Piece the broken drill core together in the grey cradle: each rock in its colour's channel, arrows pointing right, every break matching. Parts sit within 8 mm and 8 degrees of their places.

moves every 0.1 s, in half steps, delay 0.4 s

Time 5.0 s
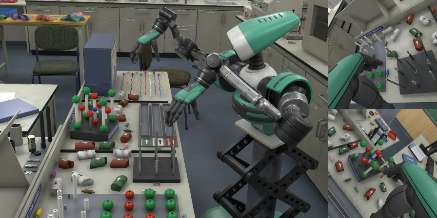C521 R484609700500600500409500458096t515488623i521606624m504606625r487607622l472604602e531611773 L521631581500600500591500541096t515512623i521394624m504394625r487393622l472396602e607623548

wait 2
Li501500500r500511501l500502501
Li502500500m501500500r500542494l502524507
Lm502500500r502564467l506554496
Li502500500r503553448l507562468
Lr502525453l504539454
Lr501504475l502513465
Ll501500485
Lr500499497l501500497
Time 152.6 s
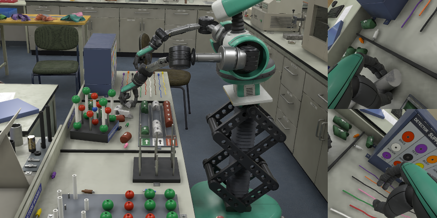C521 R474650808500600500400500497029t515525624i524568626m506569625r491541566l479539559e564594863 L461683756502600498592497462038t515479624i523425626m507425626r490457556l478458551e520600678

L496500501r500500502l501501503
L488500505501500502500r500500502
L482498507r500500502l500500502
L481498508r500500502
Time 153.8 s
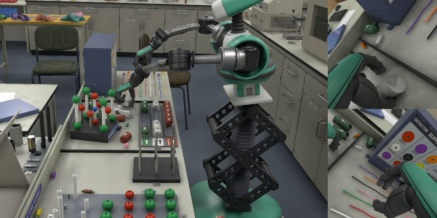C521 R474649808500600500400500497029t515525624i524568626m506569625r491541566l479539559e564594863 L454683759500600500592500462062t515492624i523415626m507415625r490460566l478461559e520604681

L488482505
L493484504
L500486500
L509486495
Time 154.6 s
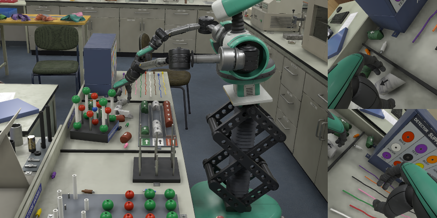C521 R474650808500600500400500497029t515525624i524568626m506569625r491541566l479539559e564594863 L450679761500600500592500462061t515491624i523415626m507415625r490460567l478461560e520604684

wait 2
L493506501t500497500i500501500m500503500
L487512503500498500500t500495500i500503500m500505500
L487516503500496500500
L491516502t500494500i500506500m500506500
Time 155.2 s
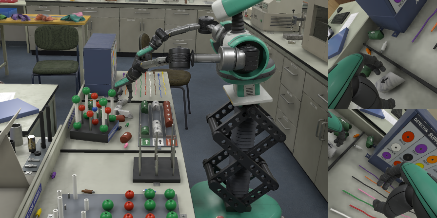C521 R474650808500600500400500497029t515525624i524568626m506569625r491541566l479539559e564594863 L451677760500600500592500462061t515491624i523415626m507415625r490460567l478461560e520603683

L494518500t500490500i500510500m500510500
L499516498t500489500i500512500m500511500
L500510500i500506500m500506500
L501506502t500497500i500505500m500504500
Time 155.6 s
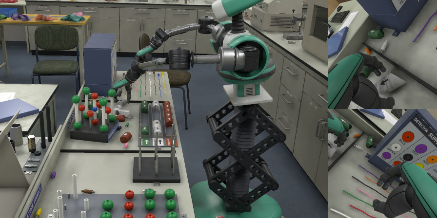C521 R474650808500600500400500497029t515525624i524568626m506569625r491541566l479539559e564594863 L449680760500600500593500463054t515488624i523417626m507419626r490460567l478461560e520605685

L501504502t500497499i500504499m499503499r500500499
Lt501485497i499510498m499509497r500500497l501499498
Lt502475492i499513496m499513495
Lt502476493m500511496r500500497l501499497
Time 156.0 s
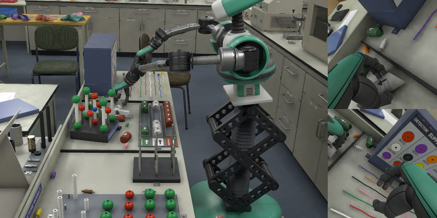C521 R474649808500600500400500497029t515525624i524568626m506569625r491541566l479539559e564594863 L448683760500600500593500464034t515478624i523428626m507429626r490460567l478461560e520607686

L500498500t502479494i499511497r500500497l501500497
L500486500t502481495i499510498m500510497r500500497e498486501
L500472500t502483496m499509497r500500497l500500498
L500456500t501485497i499509499m499508498r500500497l500500498
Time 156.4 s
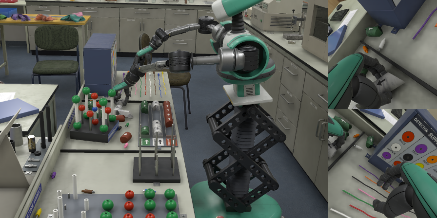C521 R474650808500600500400500497029t515525624i524568626m506569625r491541566l479539559e564594863 L449683761500600500593500464030t515476624i524431625m506431625r490460564l479460558e520607686

L503448497500502500500t501486497i499508498l500500498
L507448486500516500500t501488497i499507498m500507498r500499497l500499498
L516456473500534500500t501490498i499505499m500505499l500499498
L538464465500552500500t501491498m500504499
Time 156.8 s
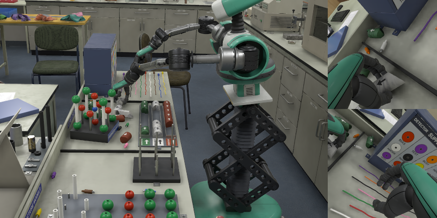C521 R474650808500600500400500497029t515525624i524568626m506569625r491541566l479539559e564593863 L449680761500600500593500464031t515477624i524431625m506431625r490460561l479460555e520605686

L560470462500564500500i500504499r500499499l500499499e511486412
L575480465499570498500l500499499e517496415
L579488469500570497500t500492499r499499499e519510426
L580496474502570499500t500490498i499505499r499499499
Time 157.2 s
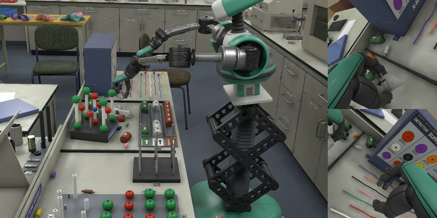C521 R474650808500600500400500497029t515525624i524568626m506569625r491541566l479539559e564593863 L451671757500600500586500449032t515478624i524431626m506431625r490459558l479459552e520600679

L576500475502568499500t501488498i499506499m500506498
L572504473500568497500r500498499
L567504474500570497500
L563504475500572497500t501489498m500505498e510528484
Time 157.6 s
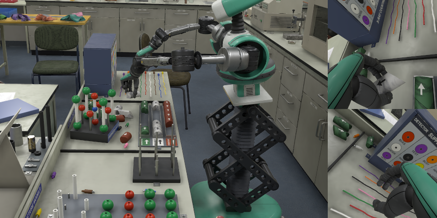C521 R474649808500600500400500497029t515525624i524568626m506569625r491541566l479539559e564594863 L466667750500600500553500415032t515478624i524431625m506431626r490458557l478458551e523599662

L557504475499572498500t500490498i499505499e505524496
L550504476499572498500t500491498m500504499e500518506
L544506478500572497500e496516514
L539506478500574497500e491512523
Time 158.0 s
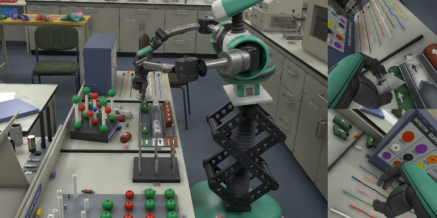C521 R474650808500600500400500497029t515525624i524568626m506569625r491541566l479539559e564594863 L480668744499600500507500400032t515478624i524431626m506431625r490457556l478458551e527606653

L533506480499572498500t501490498i500505499e489510530
L527504482499572498500e484506540
L524506485499572498500e484504543
L520506486499572498500e482502547
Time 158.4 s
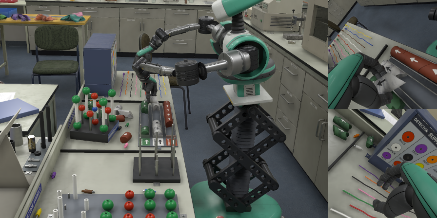C521 R474650808500600500400500497029t515525624i524568626m506569625r491541566l479539559e564594863 L489669739499600500458500409032t515478624i523431626m507431626r490457556l478458551e527610653

L514504488499572498500e485498550
L508502491499568498500e486496551
L504500492499562498500e487494550
L502498493499550498500
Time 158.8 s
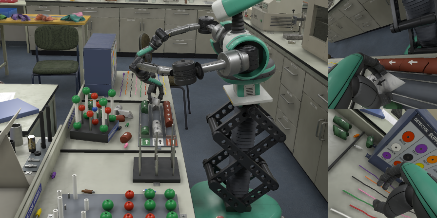C521 R474650808500600500400500497029t515525624i524568626m506569625r491541566l479539559e564594863 L494669736499600501423500436032t515478624i524431626m507431626r490457556l478458551e525611659

L499496496498536501500
L500498497498520501500
hold
L502498499
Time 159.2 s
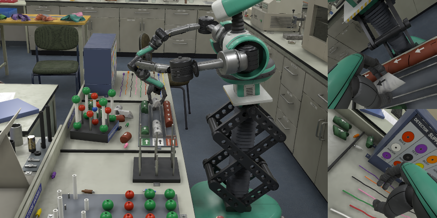C521 R474650808500600500400500497029t515525624i524568626m506569625r491541566l479539559e564594863 L496670734501600501401501484032t515478624i524431626m507431626r490457556l478458551e522611669

L500498500
L500500500
L501508502500500497500
L503516500500500494500
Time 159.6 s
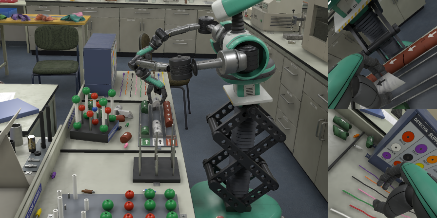C521 R474650808500600500400500497029t515525624i524568626m506569625r491541566l479539559e564594863 L496670733500600500400500496032t515478624i524431626m507431626r490457556l478458551e521610672

L503520500
L500520500499500498500
L500520500
L501520502
L501520504
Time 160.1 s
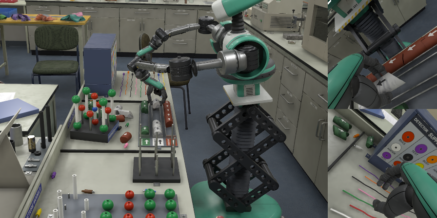C521 R474650808500600500400500497029t515525624i524568626m506569625r491541566l479539559e564594863 L496672733502600500400502496032t515478624i524431626m507431626r490457556l478458551e521611673

L501518507t501493499i499504499m500504499
L499514508t500498500i500501500m500501500
L500508506t500501500i500499500m500499500
L500504503t500501500i500498500m500498500
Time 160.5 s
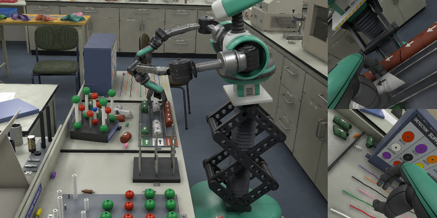C521 R474650808500600500400500497029t515525624i524568626m506569625r491541566l479539559e564594863 L496677733503600499400503496032t515478624i524431626m507431626r490457556l478458551e522614675

Lt500502500i500498500m500498500
Lt500502500i500497500m500497500
Lt500504500i500496500m500496500
Lm500495500
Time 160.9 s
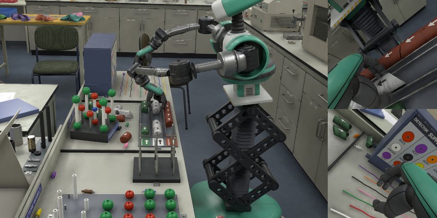C521 R474650808500600500400500497029t515525624i524568626m506569625r491541566l479539559e564594863 L496680735503600499400503496034t515479624i524430626m507430626r490457556l478458551e522615677

Lt500502500m500495500
R502498496t500497500i500503500m500503500 L501496502t500499500m500495500
R503502476t500492500i500508500m500508500 L501486502t500499500
R507506452t500489500i500511500m500511500 L501472502t500501500i500497500m500492501r500501501l500501501e496482495
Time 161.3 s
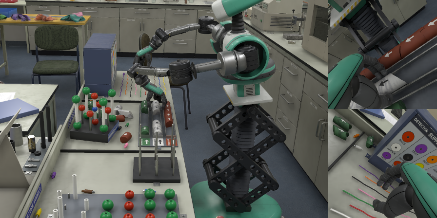C521 R474650808500600500400500497029t515525624i524568626m506569625r491541566l479539559e564594863 L496680735503600499400503496040t515482624i524426626m507428625r490457556l478458551e522615677

R507514428500502500500 L499458498t500504500i500495500m500493500r500501502e496474493
R506522414 L498452494500496500500m500497500r500502506l501502505e497476487
R502526407500504500500e427472457 L492458478500480500500r500501504l501501504e503482466
R498530405500504500500e422476448 L485472460502462499500r500502507l501502504e509490443
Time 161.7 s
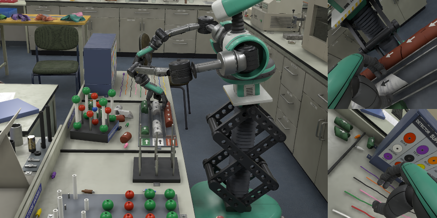C521 R474650805500600500400500497038t515521624i524573626m507574625r491541566l479539559e563593862 L496678735503600499400503496043t515482624i524425626m507424625r490457556l478458551e522615677

R492524404500504500500e423480440 L477478439500442500500r500501505l500501504e518494416
R489526404500504500500e422488433 L473484425500428500500m500501500l500500504e529496399
R482520405498506501500 L471486417501422502500r500500502e540498393
R481520406 L471488417501420502500e547496397
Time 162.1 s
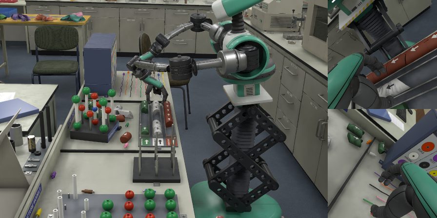C521 R475654790500600500400500498051t515514624i524580626m507580625r491541566l479539559e551589856 L495670734503600499400503491051t515486624i524420626m507419625r490459560l479460555e521611673

R476516407500504500500 L471492417500420500500e553494405
R472516408500504500500 L471496417500420500500e557494412
R466514411498504501500 L471498417500422500500e560494420
R460516413498504501500 L473500418498422501500e563494428
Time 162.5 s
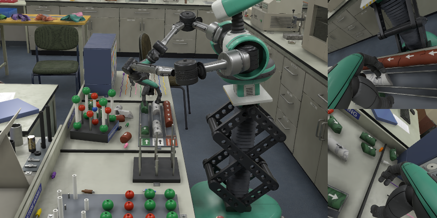C521 R471659769500600500400500502051t515514624i524580626m507580625r491541566l479539559e535586843 L489666717502600501419502441051t515486624i524420626m507420625r490460566l478461559e526609654

R453518420500504500500 L471498420498420501500e562492437
R446522425500504500500 L471500420498420501500e563488444
R442528441500504503500 L471504417500420500500
R439530460500504503500 L471504417500422500500
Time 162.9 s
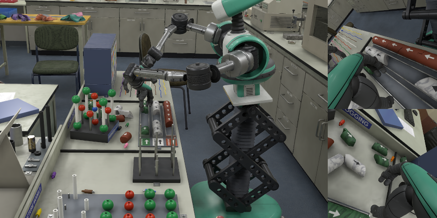C521 R466663752500600500400500505051t515514624i524580626m507580625r491541566l479539559e523587825 L483666703501600502457502410051t515486624i524420626m507420625r490460566l478461560e538608636

R447530477500504503500 L473504418500422500500
R460526490 L472506421497420500500
R477516498 L471508420497420500500
L472512421498422501500
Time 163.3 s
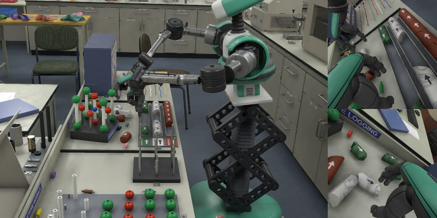C521 R453668736500600501400500508051t515514624i524580626m507580625r491541566l479539559e516592807 L476666684500600502520502402051t515486624i524420626m507420625r490460566l478461560e551606624

L475516424500426500500e522488489
L476520431500432500500
L479518444498444501500
L486518459497460500500
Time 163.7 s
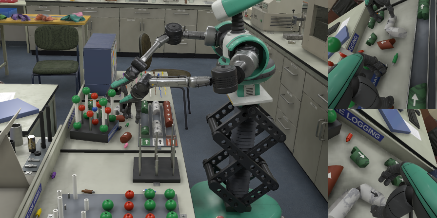C521 R446673734500600500400500509051t515514624i524580626m507580625r491541566l479539559e515597800 L470668667500600501569500428051t515486624i524420626m507420625r490460566l478461560e561605618

L492512478499478498500
hold
hold
hold
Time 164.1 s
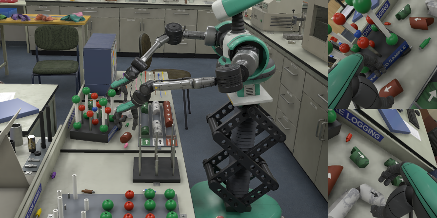C521 R446673734500600500400500509051t515514624i524580626m507580625r491541566l479539559e515597800 L465671654499600501594501465051t515486624i524420626m507420625r490460566l478461560e564603616

R498510501
R498522501
R500532500499502498500
R499534498t500504500i500497500m500497500
R500534500t500506500i500491500m500491500
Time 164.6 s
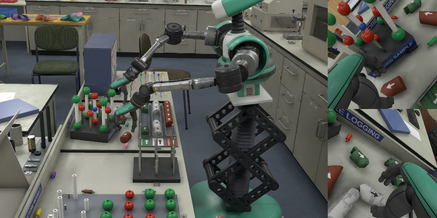C521 R446673734500600500400500509051t515514624i524580626m507580625r491541566l479539559e515597800 L464673653500600500596500471051t515486624i524420626m507420625r490460566l478461560e564604616

R500528500t500506500i500489500m500489500
R500520500t500505500i500494500m500495500
R500514500t500504500i500496500m500496500
Rt500503500i500500499m500501500
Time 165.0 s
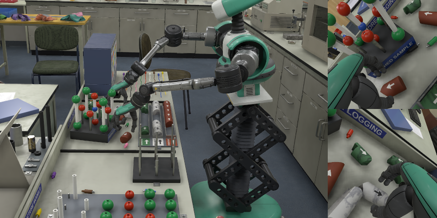C521 R446678734500600500401500510050t515514624i524579626m507580625r491541566l479539559e515600798 L464673653500600500596500470051t515486624i524420626m507420625r490460566l478461560e564604616

Rt500500499i500498500m500499500
Rt501511498i499493499m500494498r499500499l500500499
Rt502521494i499487497m499489496r499500497l500500497
Rt502527492i498485496m499487495l501500497
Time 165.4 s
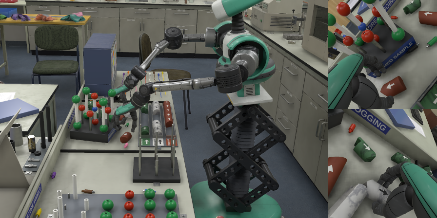C521 R446683734500600500401500510035t515521624i524570626m507571625r491541566l479539559e515603797 L464673653500600500596500470051t515486624i524420626m507420625r490460566l478461560e564604616

R501486502t502524493i499488496m499489496r500500497
R501472502t502522494i499488497m500489497r500500497l501501497
R500454500t502520495m500490497
R504446499t502518496i499490498m500491498r500500497
